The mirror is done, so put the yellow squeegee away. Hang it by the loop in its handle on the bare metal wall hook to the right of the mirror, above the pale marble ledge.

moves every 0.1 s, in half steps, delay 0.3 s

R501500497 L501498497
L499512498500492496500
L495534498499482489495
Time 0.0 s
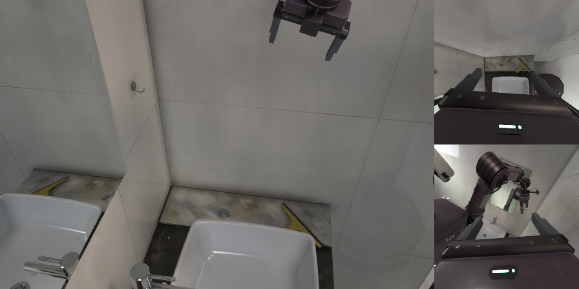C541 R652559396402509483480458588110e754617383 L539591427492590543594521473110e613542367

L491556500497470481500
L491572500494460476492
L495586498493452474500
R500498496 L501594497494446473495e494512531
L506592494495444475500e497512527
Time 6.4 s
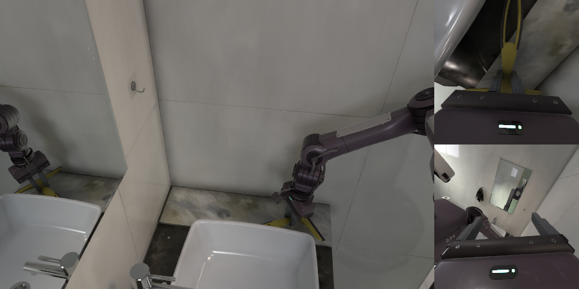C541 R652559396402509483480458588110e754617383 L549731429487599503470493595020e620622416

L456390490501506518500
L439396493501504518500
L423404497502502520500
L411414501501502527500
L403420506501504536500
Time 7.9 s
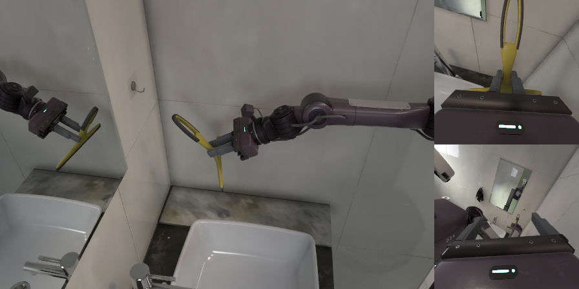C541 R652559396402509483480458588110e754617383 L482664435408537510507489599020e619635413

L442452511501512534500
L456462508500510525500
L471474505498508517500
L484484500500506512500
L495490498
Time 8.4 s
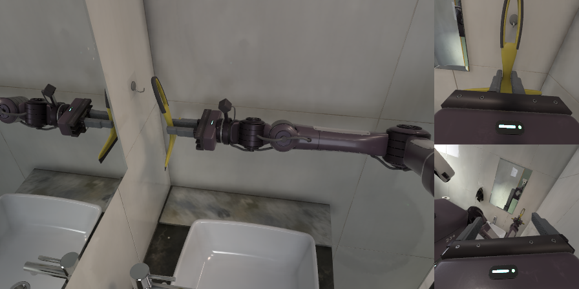C541 R652559396402509483480458588110e754617383 L460649440402498522522496598020e601649410

L498494497
hold
hold
hold
hold
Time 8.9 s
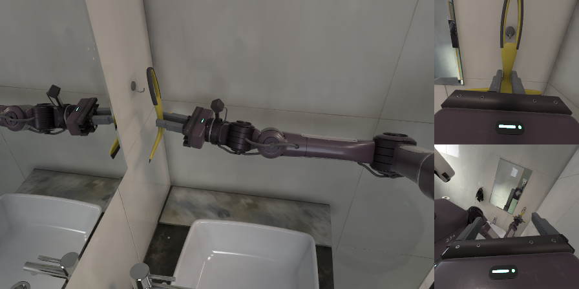C541 R652559396402509483480458588110e754617383 L456646441404492525525499597020e598651409

L488504500
L475512505499500503500
L467518507
L467524507498500501500
L475530505
L485536502
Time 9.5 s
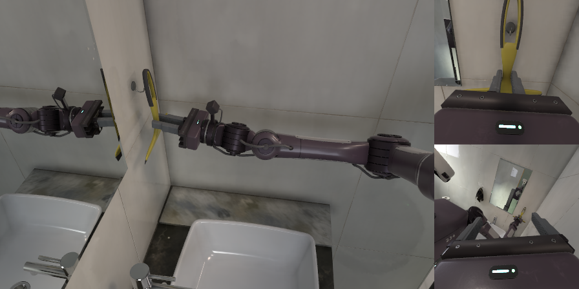C541 R652559396402509483480458588110e754617383 L451649443404491525525499597020e592652408

L495532498
L499528498
L501522497
L503516496
L503510496
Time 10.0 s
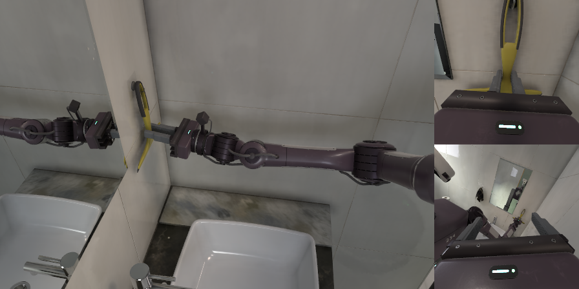C541 R652559396402509483480458588110e754617383 L447659444404491525525500597020e587655406

L501506497
hold
L503502496
hold
hold
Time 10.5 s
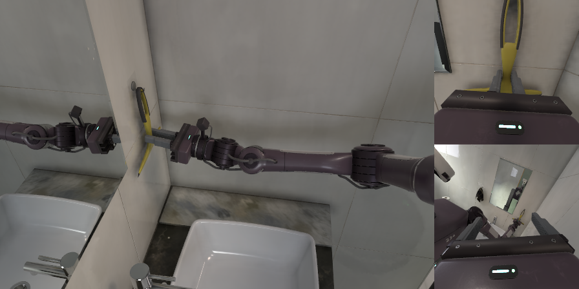C541 R652559396402509483480458588110e754617383 L447661444404490525525500597020e586656405

L502502499499500498522
hold
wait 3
L503498496
L506496494502500499518
L526496490
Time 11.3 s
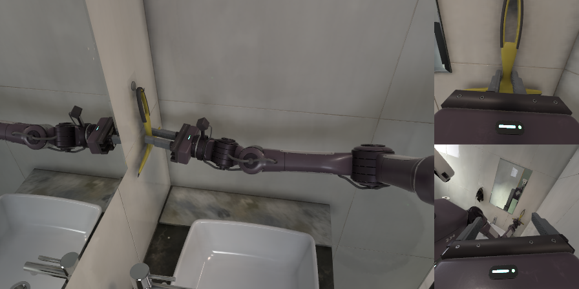C541 R652559396402509483480458588110e754617383 L447662444404491525525500597038e586656405

L550498486
L577500482
L593500478
L583500481
L558498486
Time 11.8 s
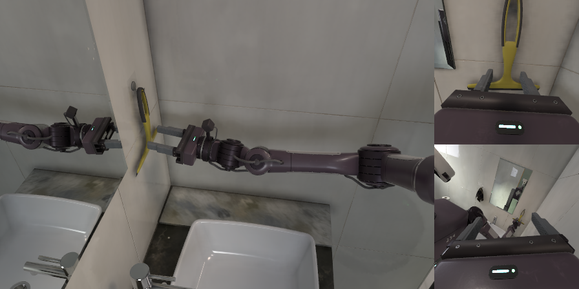C541 R652559396402509483480458588110e754617383 L454662442404492525525500597060e597657405

L528498489
hold
hold
L499500498
hold
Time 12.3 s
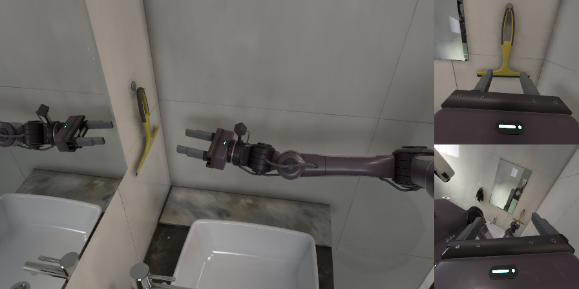C541 R653559396402509483480458588110e754617383 L470662439404491525525500597060e610657404

hold
L503496498
L503498498
L503498498
hold
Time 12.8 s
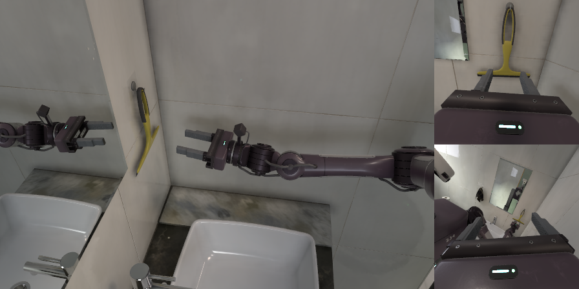C541 R652559396402509483480458588110e754617383 L470663439404491525525500597060e610657404

hold
hold
hold
hold
hold
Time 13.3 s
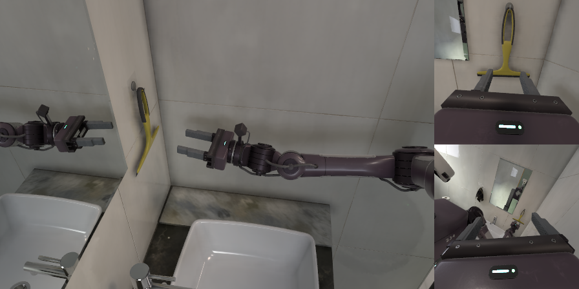C541 R652559396402509483480458588110e754617383 L470663439404491525525500597060e610657404

hold
hold
hold
hold
hold
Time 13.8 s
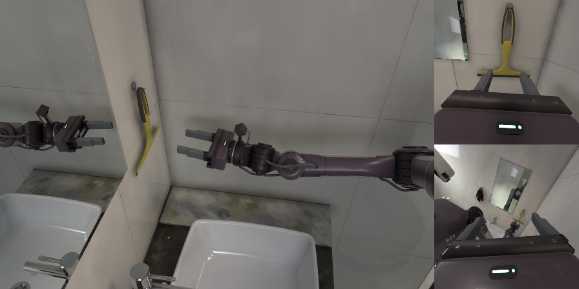C541 R652559396402509483480458588110e754617383 L470663439404491525525500597060e610657404

done
